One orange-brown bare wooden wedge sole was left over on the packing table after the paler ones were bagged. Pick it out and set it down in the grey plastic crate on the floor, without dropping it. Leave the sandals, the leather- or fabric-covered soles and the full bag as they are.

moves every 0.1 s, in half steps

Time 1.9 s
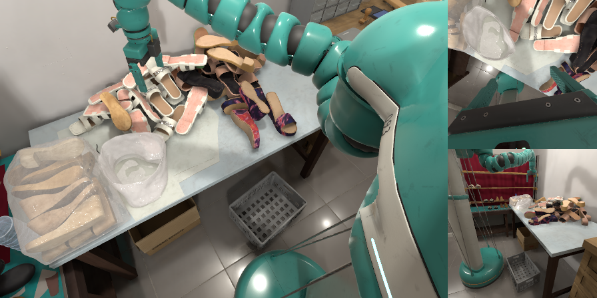C555 R444625401500600500525500597110e496567388

R503498497
R494496501497500503500
R484498507494500509500
R471498512489498514500
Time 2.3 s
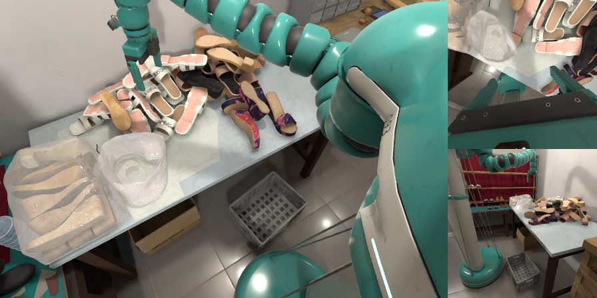C555 R442625403496600496525505597110e496567390

R457498517484496517500
R447498525481496522500
R440498527480496526500
R440496529483494529500
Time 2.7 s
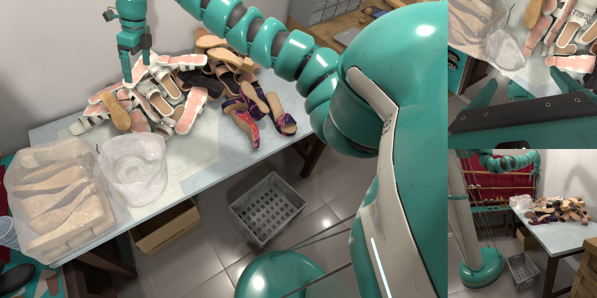C555 R430624409480596482520522595110e493570398

R444492530487492532500
R450490532490492535500
R455490535494492536500
R460490538500492537500
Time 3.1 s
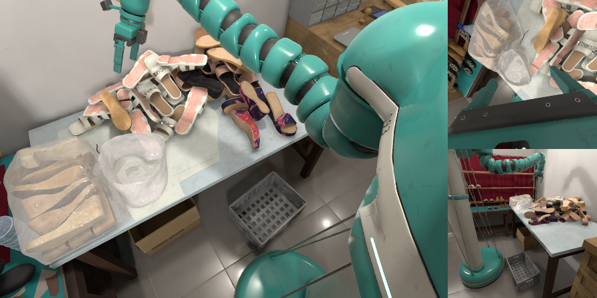C555 R419623417459587474507532595110e492576405

R464492539506494536500
R466494539512500536500
R467496537517504533500
R466498533520508529500
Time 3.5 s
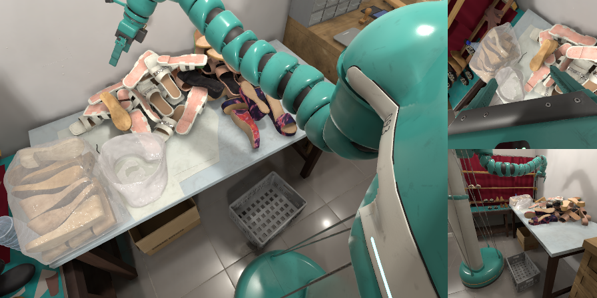C555 R412622426440578482500523597110e494586408

R462496530522514528500
R459492526521520523500
R461490520521526517500
R458488513520530513500
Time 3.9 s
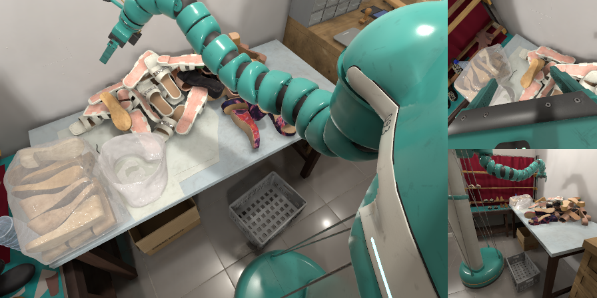C555 R403621432429570503513508599110e491598401

R459486509519532508500
R458484505518532504500e458506443
R459486501516534504500e453502446
R462486497514534501500e448502441
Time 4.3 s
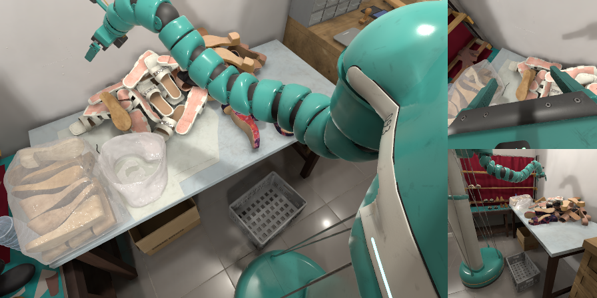C555 R394619433431567528536498593110e482601389

R464486494512536501500
R467484492512536501500
R470482489512536501500
R476482486510534500500
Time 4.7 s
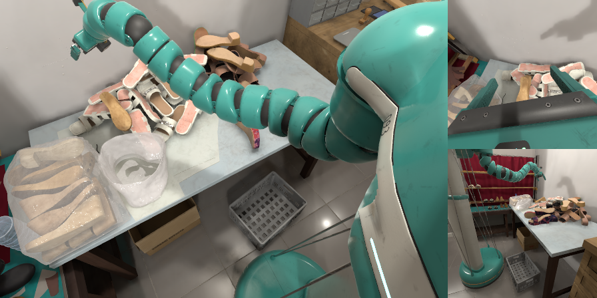C555 R387617433441564549558491581110e470600377

R483482486510530500500
R489484487508524500500
R492488488508520502500
R498492491506512501500
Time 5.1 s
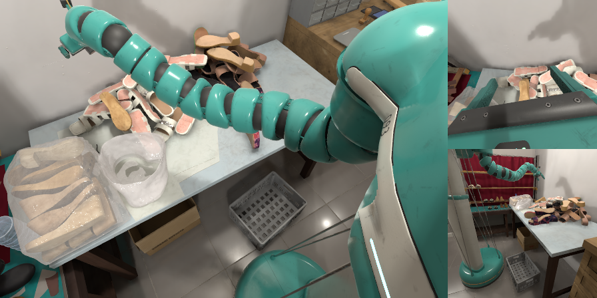C555 R385615431450561561570487570110e462598369

hold
R502496498500502500500
hold
hold
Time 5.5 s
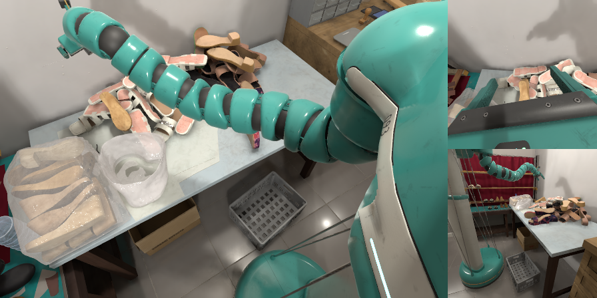C555 R385615431451561562571487569110e461598367

R501500494
R501508496e500508502
R501520496e501518504
R502530498e501530504
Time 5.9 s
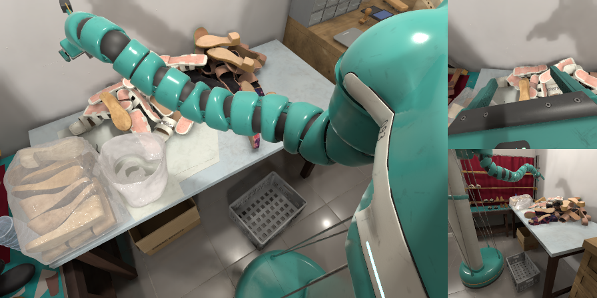C555 R384618430451561562571487569110e462600367

R502538498e500540502
R502546498e500546502
R501540496e500540502
R501536496e500538502
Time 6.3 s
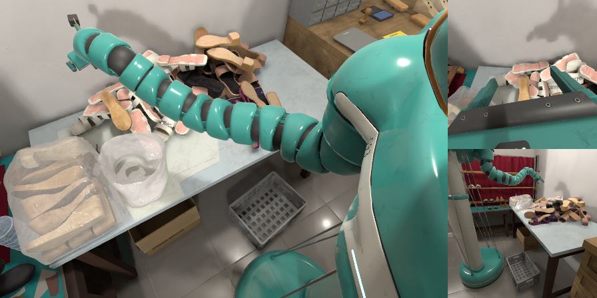C555 R384628431451561562571487569110e462610367

R503536497e500540502
R503536497e500538502
R500532498e500534502
R500536498e499538504
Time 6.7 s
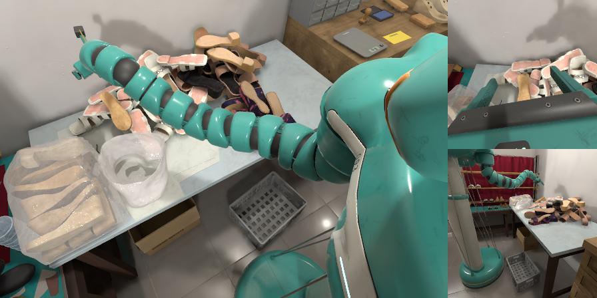C555 R384636431451561562571487569110e462618367

R503540497e499542504
R503538497e502540502
R503538497e499540504
R502536498e499538504
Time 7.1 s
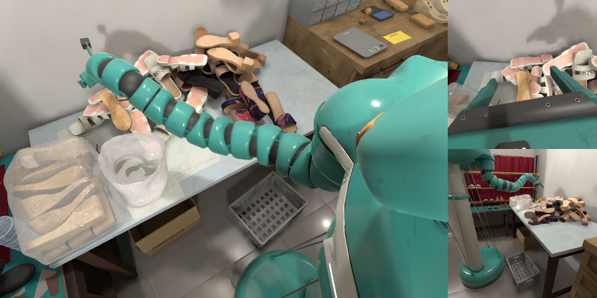C555 R385645430451561562571487569110e462627367

R500536498e499538504
R500540498e500542502
R501544496e500544502
R503538497e500540502
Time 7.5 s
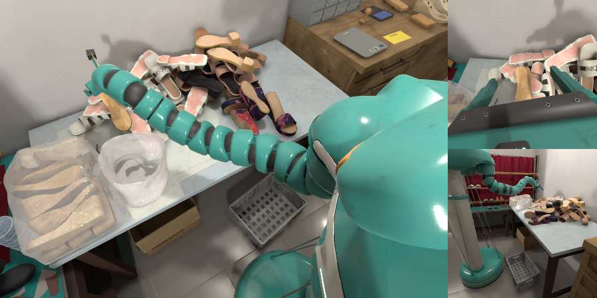C555 R384655430451561562571487569110e462636367

R502530498e502532502
R502532498e499534504
R500532498e500534502
R501532496e499534504
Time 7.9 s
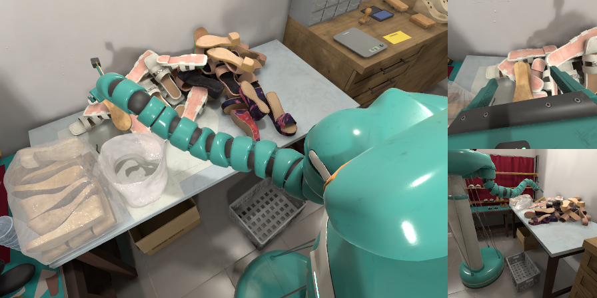C555 R385662431451561562571487569110e462644367

R501528496e499532504
R502520498e499524504
R502508498
hold
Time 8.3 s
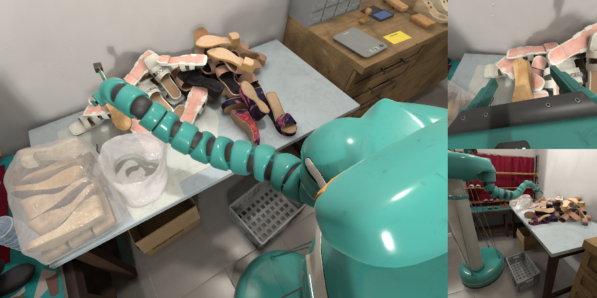C555 R385666431451561562571487569110e462649367

hold
hold
hold
R494516501500500500482
R487536505
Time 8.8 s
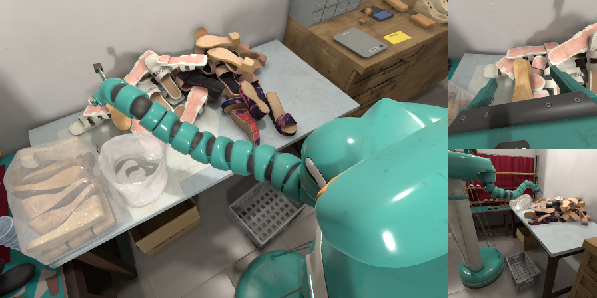C555 R384667431451561562571487569110e461649368

R480558514500500502500
R477572519
R481574520
R485560519502500502500
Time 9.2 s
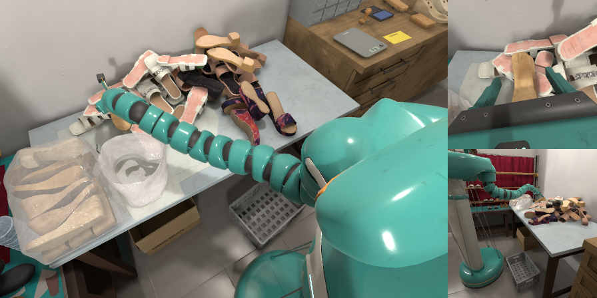C555 R379682435451561562571487569092e460653370

R492546517
R495538513
R496526509
R497516503
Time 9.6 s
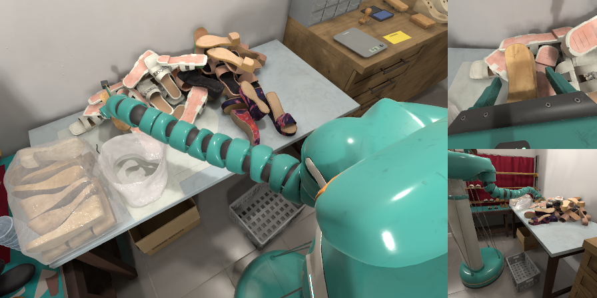C555 R378691439451561563572487569092e459655372

R500506500
R502498500
hold
hold
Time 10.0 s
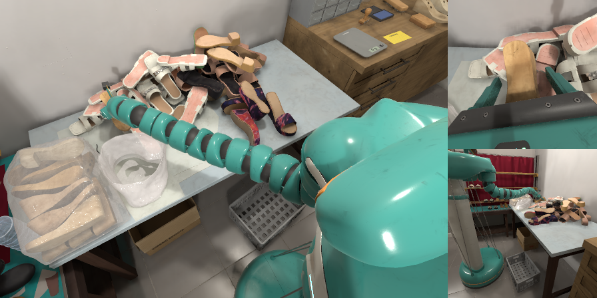C555 R377692439451561562572488569092e459655372

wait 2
R501494496
hold
R503494497
R502496498
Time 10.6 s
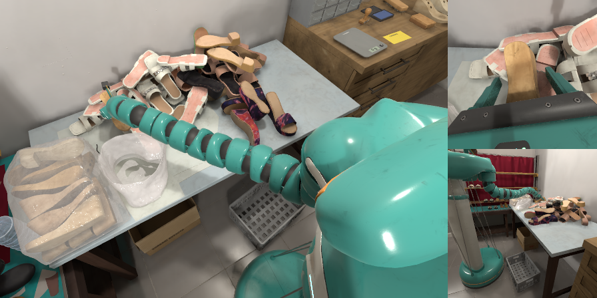C555 R377691439451561562572488569092e459655372

hold
hold
R503496497500500500460
R502496498500500500460
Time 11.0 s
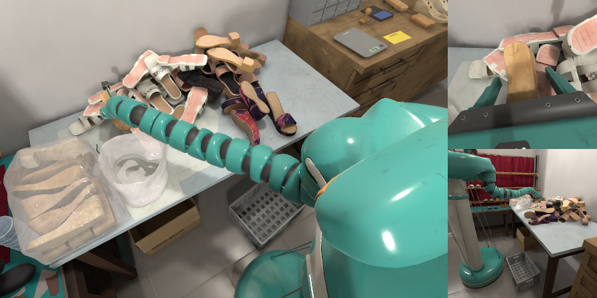C555 R378691439451561562572488569092e459655372

R500498498500500500460
R501498496500500500460
R503496497500500500460
R502498498500500500490
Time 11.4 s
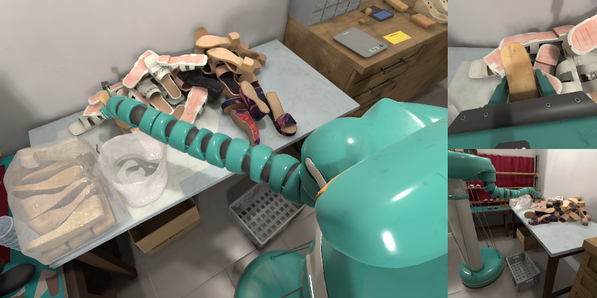C555 R377691439451561562572488569052e459655372

R502498500500500500460
R502498498502500500490
R502492498502500500490
R503482495500500500490
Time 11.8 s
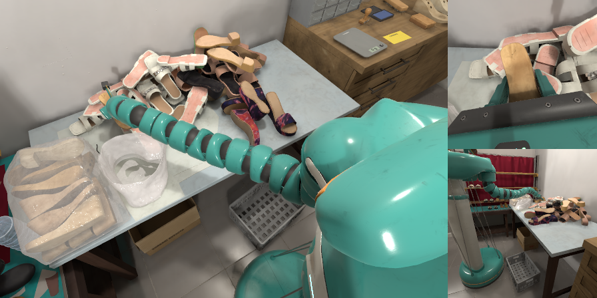C555 R378691439451561563572487569051e459655372

R506468491
R509454488
R509444488
R509438488
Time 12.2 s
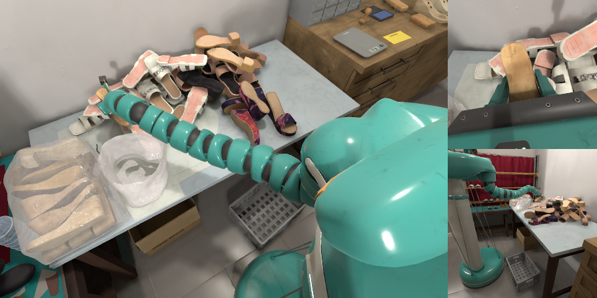C555 R379682437450561562572488569051e460653371

R511446488
R507454489
R506470491
R503484495
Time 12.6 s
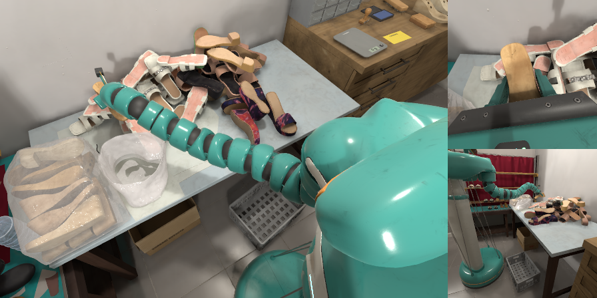C555 R380674435451561562572488569051e460650370

hold
hold
hold
R518486510498500500500
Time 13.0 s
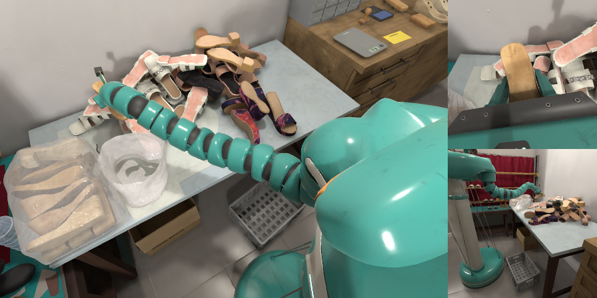C555 R380673435451561562572488569051e460649370

R535474527492500500500e525478534
R550464540487502501500e535466553
R561458549484502500500e536462559
R570454553483502502500e547462564
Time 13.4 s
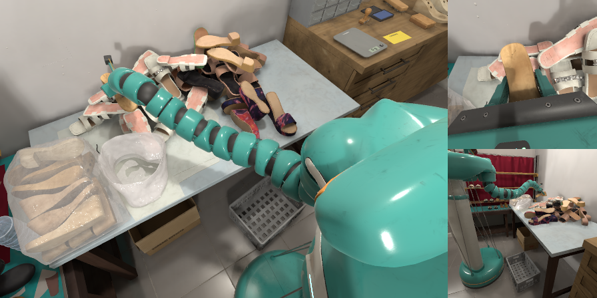C555 R390667442451566557572494569051e466644379

R576450561483502502500e550458569
R583454560481500502500
R583456558483500504500
R589460558485500505500
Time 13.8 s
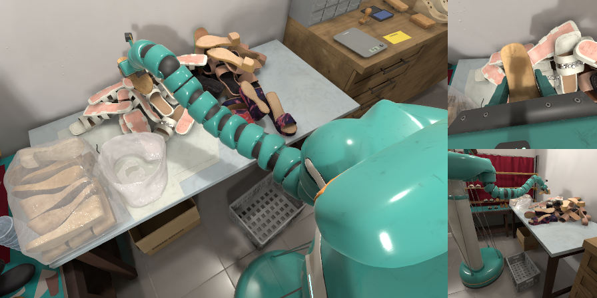C555 R407658455450571549573504568051e478638393

R590460556485500505500
R593462552487500505500
R593464552488498506500
R596466549488498506500
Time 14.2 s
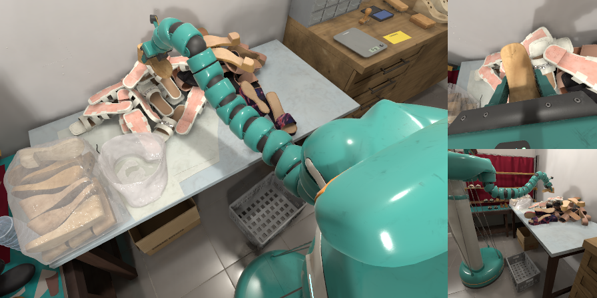C555 R426651466447573542572514568051e493633405

R600466548490498506500
R601468544492500508500
R603472542494500509500
R604474538496498507500
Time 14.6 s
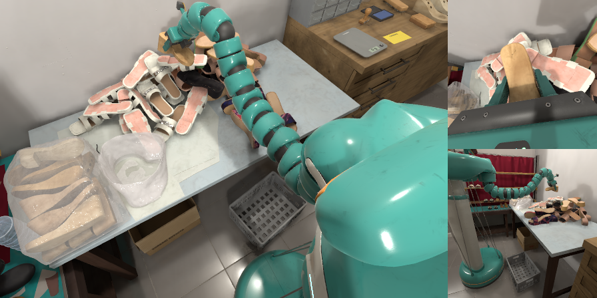C555 R447645476443573538571522567051e510631416

R606476537496498507500
R607478533496500507500
R610480531498500508500
R609482527500500508500
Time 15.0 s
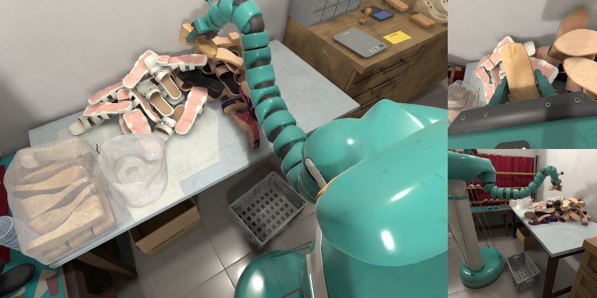C555 R470641483439570536570527567051e530631422

R611486526502502509500
R610488521502502509500
R612492520502502509500
R613496516505502507500
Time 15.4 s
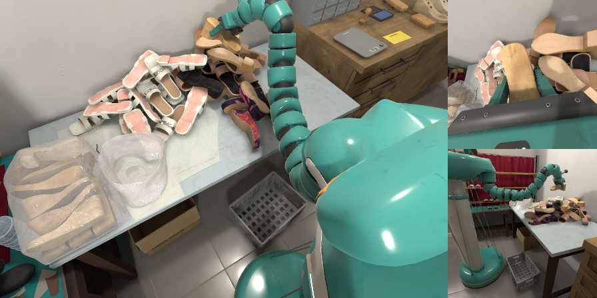C555 R493639488435566538569530566051e550634425

R614498512505504507500
R613496508505504505500
R614496504507504506500
R615500502507506506500
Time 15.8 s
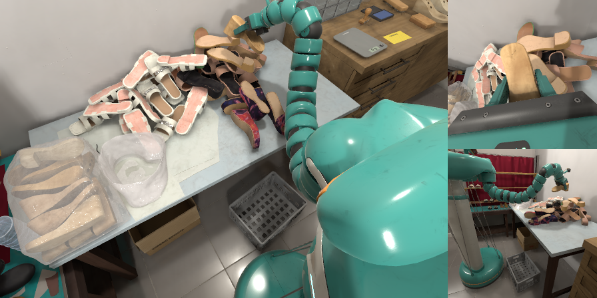C555 R517639489434561543570530565051e570639424

R615506498507506504500
R614508495508506502500
R615506492508506502500
R612506487508506502500
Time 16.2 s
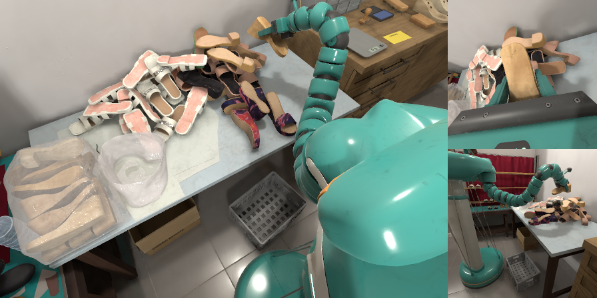C555 R541641488435557550572527563051e589644419

R612510485508508502500
R611516480508508500500
R610518478508508500500
R608518476509510498500
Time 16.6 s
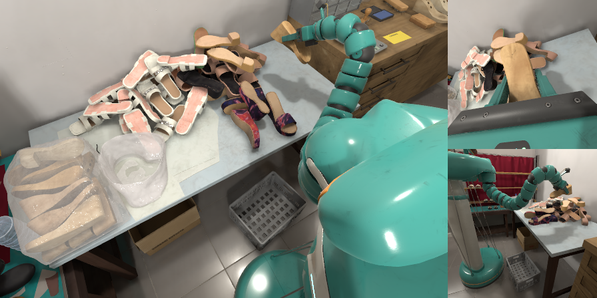C555 R565644484438553557576524560051e607651411

R607518471509510498500
R604522467507510495500
R605526465505510495500
R603530462505510495500
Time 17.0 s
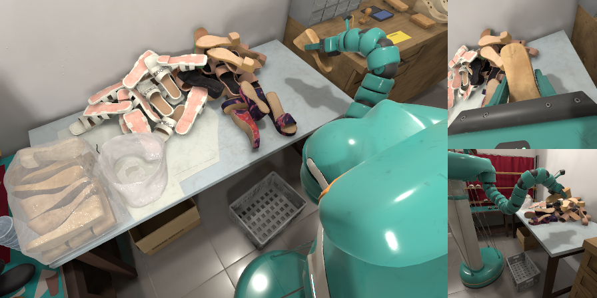C555 R588649477444552565581518555051e622657399

R600530459506510493500
R596534456504510493500
R595540452502510492500
R592542449502510490500
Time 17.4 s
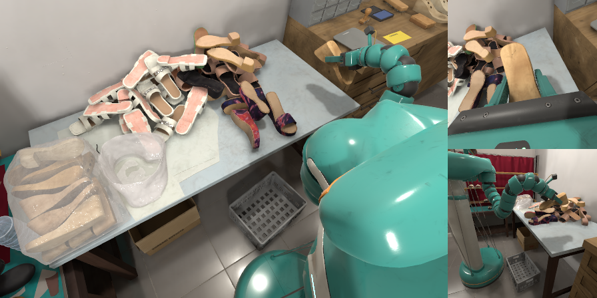C555 R609657468452552571586512549051e634663385

R590544449502510490500
R586548446500510492500
R583552443498510491500
R579554440498510491500
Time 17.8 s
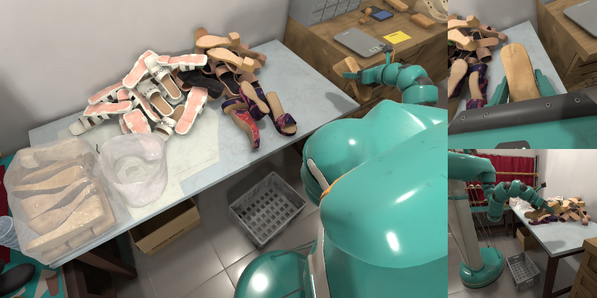C555 R628668456462555574590506542051e642670369

R577554440496508489500
R574556437496508489500
R570558436496508491500e513518427
R571558434494508490500e511510425
